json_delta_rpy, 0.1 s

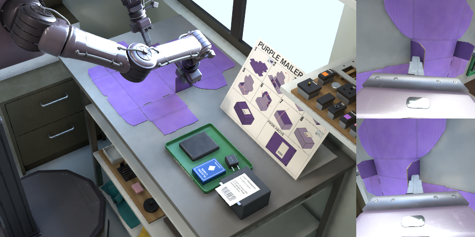R 618 -130 64, 13 42 -90, 6 -91 -41, 0. L 617 134 64, 13 -42 -90, -6 -91 41, 0. Base. Camera -205 -1352 1282, 39 60 -69, 84 -54 1

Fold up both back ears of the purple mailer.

{"right": {"position": {"x": -0.4, "y": 0.3, "z": 0.7}, "rotation": {"roll": -0.2, "pitch": 0.3, "yaw": 0.0}}}
